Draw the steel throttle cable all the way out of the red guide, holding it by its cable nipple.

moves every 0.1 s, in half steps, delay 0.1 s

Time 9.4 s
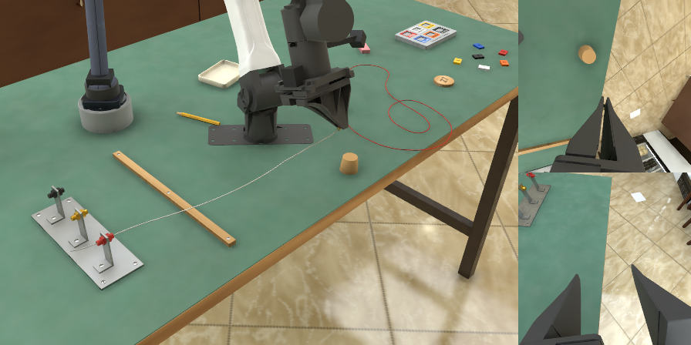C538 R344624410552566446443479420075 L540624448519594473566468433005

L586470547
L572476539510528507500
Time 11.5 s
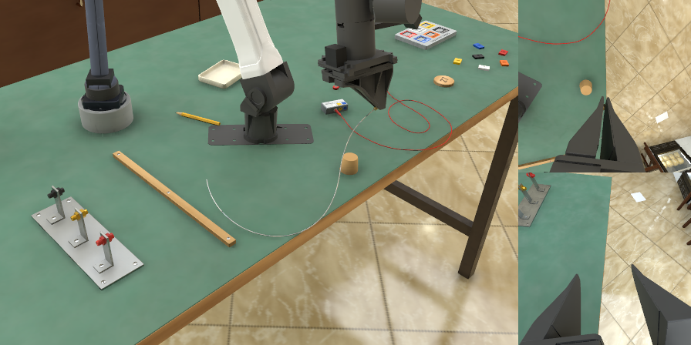C538 R344624410552566446443479420075 L553621455509598483551481416005

L404560474542544515500
L406562478542544513500
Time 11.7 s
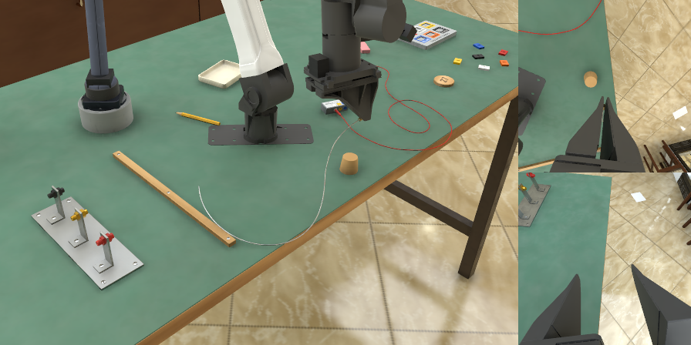C538 R344624410552566446444479420075 L546625451504599489540488409005

L416566476540546510500
L431572478535548505500
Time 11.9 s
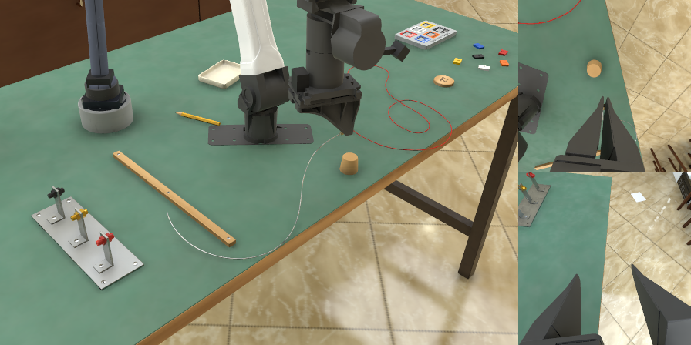C538 R344624410552566446443479420075 L539629448500600498527499404005

L452584484531546506500
L476590491525540503500
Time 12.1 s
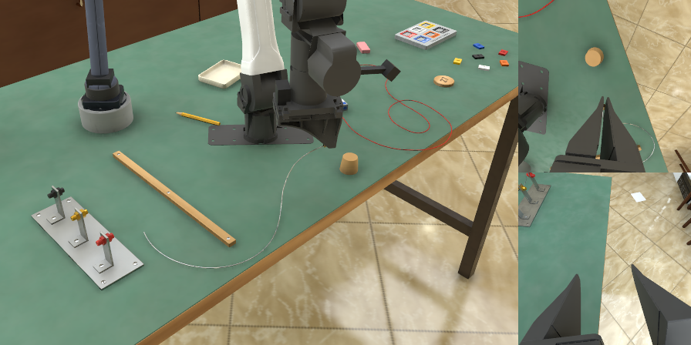C538 R344624410552566446444479420075 L533634446497600508514508401005

L492586494515528501500
L503578495
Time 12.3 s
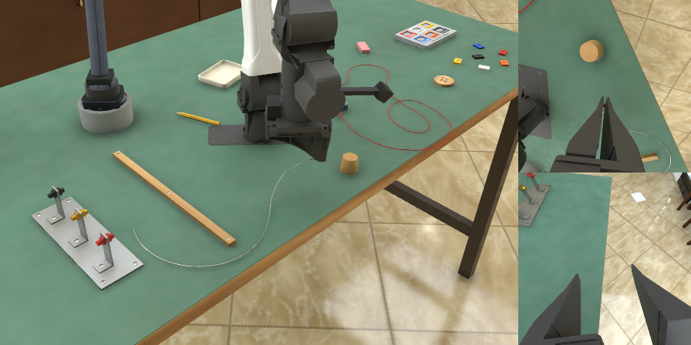C538 R344624410552566446443479420075 L530641447496599516505516401005

L507564490499512497500
L506552487
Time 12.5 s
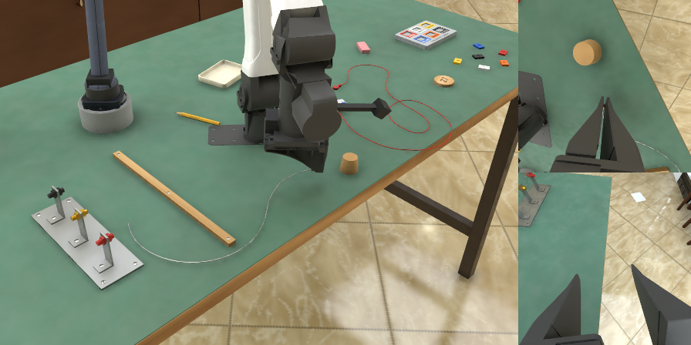C538 R344624410552566446443479420075 L530646448496598519502519402005

L507540486
L505530489
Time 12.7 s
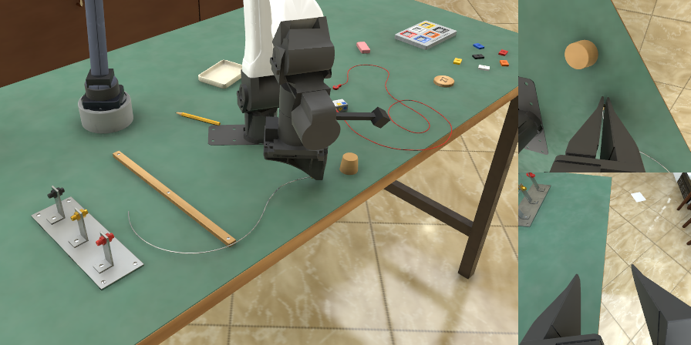C538 R344624410552566446443479420075 L530650447496598519501519402005

hold
hold
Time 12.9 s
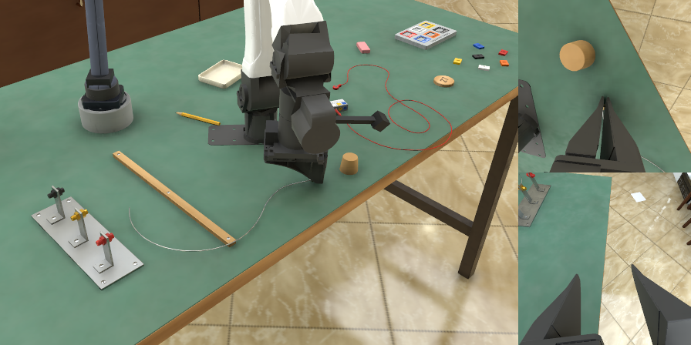C538 R344624410552566446443479420075 L530651447497598518501518402005

hold
hold
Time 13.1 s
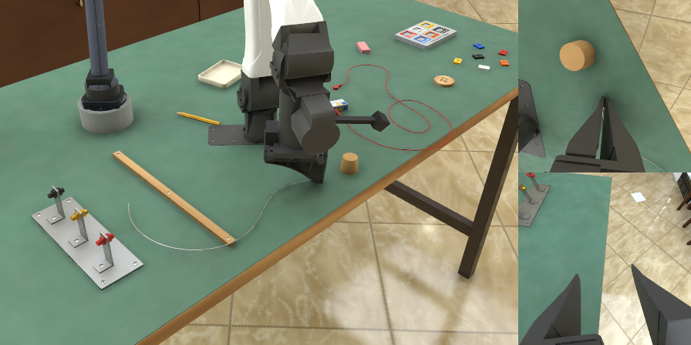C538 R344624410552566446443479420075 L530651447497598518500518402005

hold
hold
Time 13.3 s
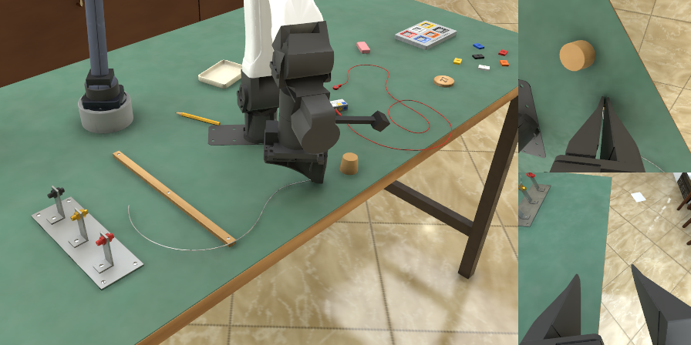C538 R344624410552566446443479420075 L530651447497598518500518402005

hold
hold
hold
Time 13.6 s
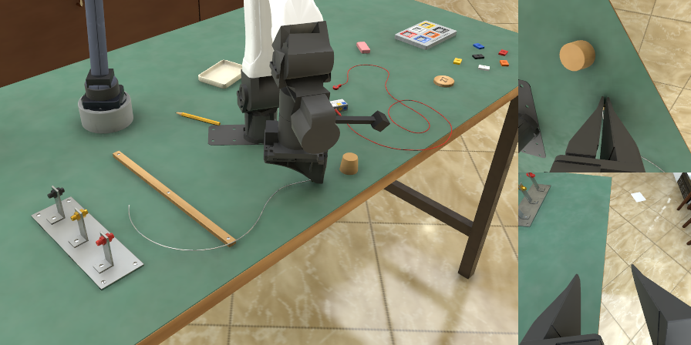C538 R344624410552566446443479420075 L530651447497598518500518402005

hold
L503518495499504497516
hold
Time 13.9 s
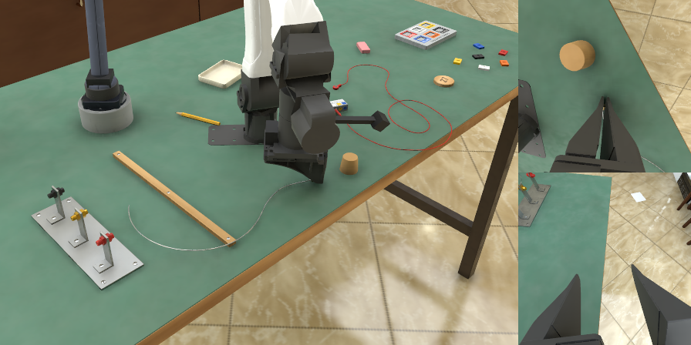C538 R344624410552566446443479420075 L530651447497598519500519402009

L504520482492504498500
hold
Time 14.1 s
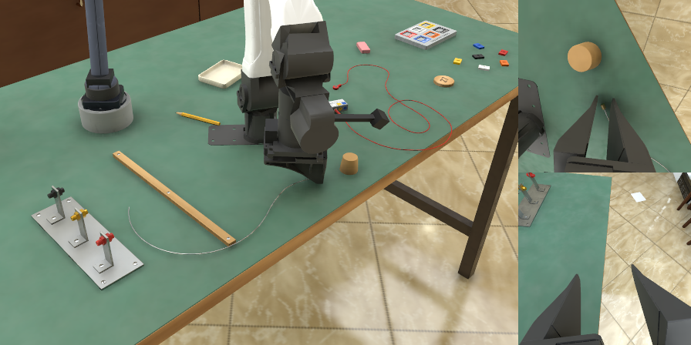C538 R344624410552566446443479420075 L530650448498598521500521402020

L504506478
L503478475487502499500
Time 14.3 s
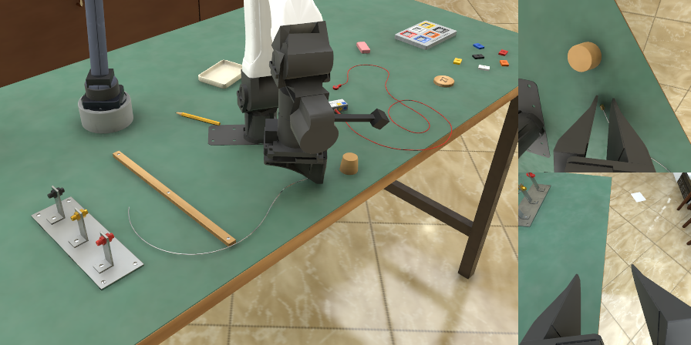C538 R344624410552566446443479420075 L530650448498598521500521402020

L503446475486502498526
L503410475
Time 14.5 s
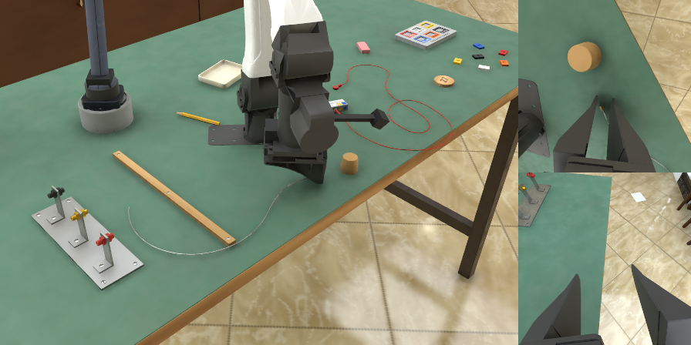C538 R344624410552566446443479420075 L530650448498598521500521402021

L502382481487502499540
L500378500496502500530
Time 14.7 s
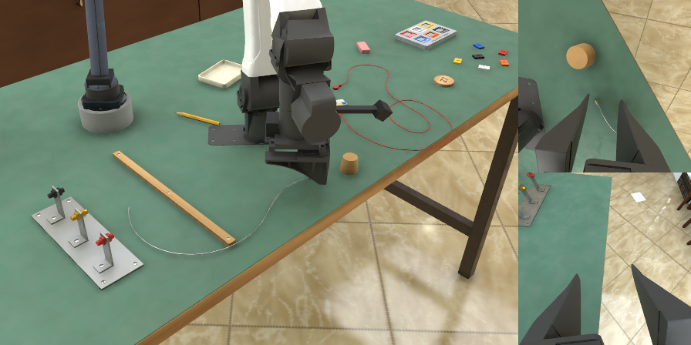C538 R344624410552566446443479420075 L531644445499599515501515401055

L493394519505502504514
L490420531
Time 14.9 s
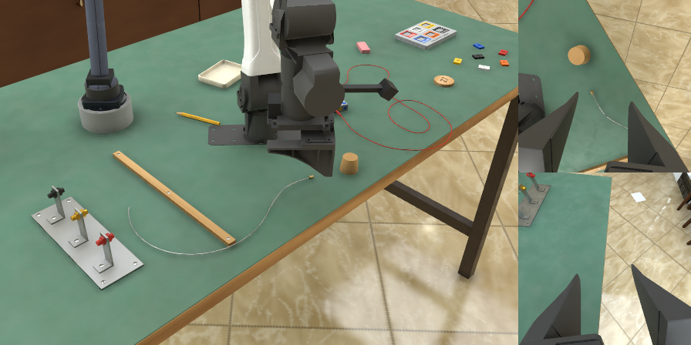C538 R344624410552566446443479420075 L532635442501599510501510401075

L488446530
L491468524509502504500
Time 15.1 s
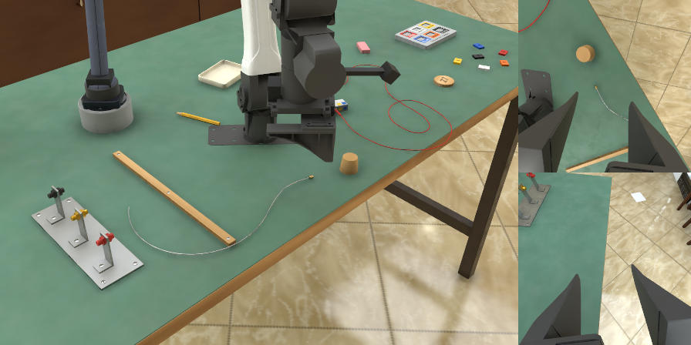C538 R344624410552566446443479420075 L532629444500599512500512401075

hold
hold
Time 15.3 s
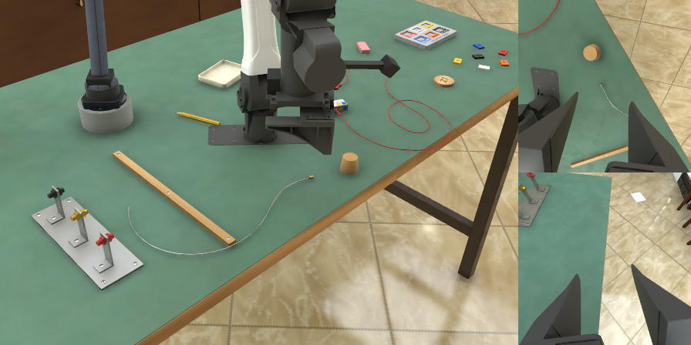C538 R344624410552566446443479420075 L531627446499599515500515401075

hold
hold
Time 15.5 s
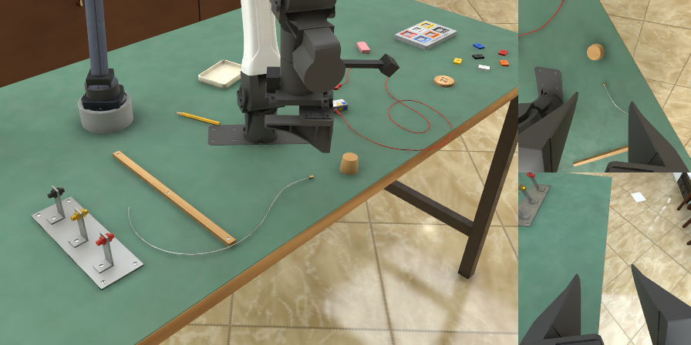C538 R344624410552566446443479420075 L531627447499599516500516401075

hold
hold
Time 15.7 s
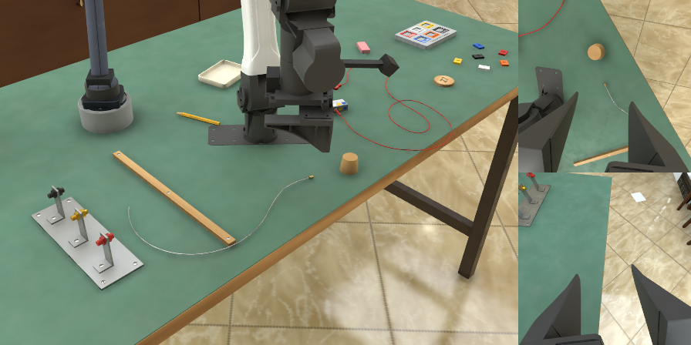C538 R344624410552566446443479420075 L531627447499599517500517401075

hold
hold
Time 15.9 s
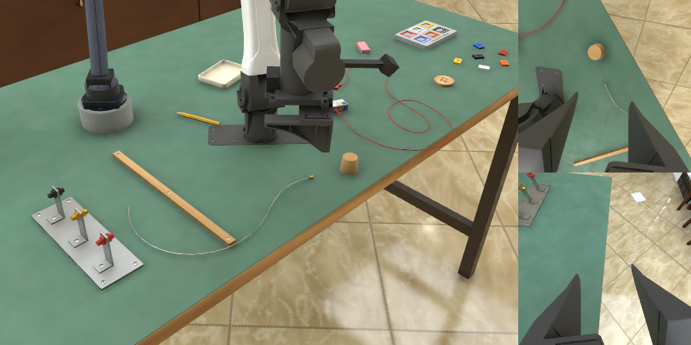C538 R344624410552566446443479420075 L531627447499599517500517401075

hold
hold
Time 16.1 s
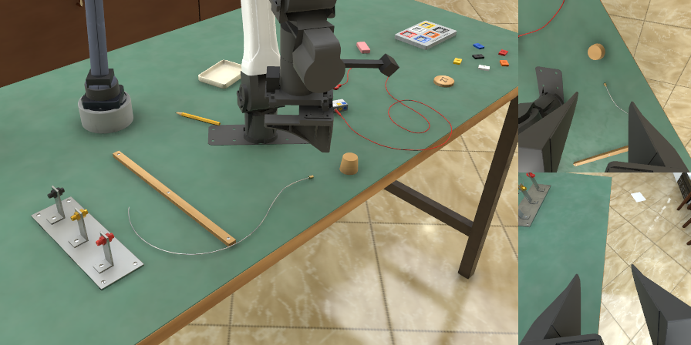C538 R344624410552566446443479420075 L531627447499599517500517401075

hold
hold
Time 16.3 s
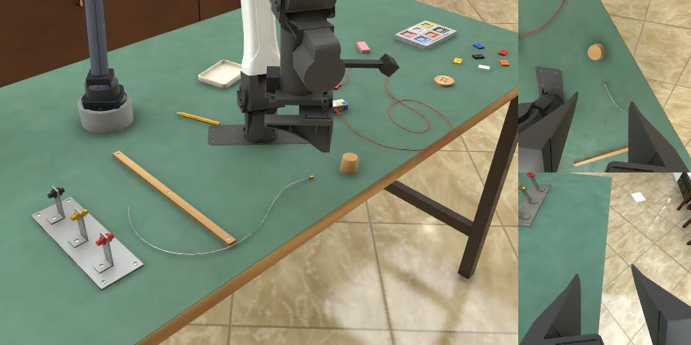C538 R344624410552566446443479420075 L531627447499599517500517401075

done
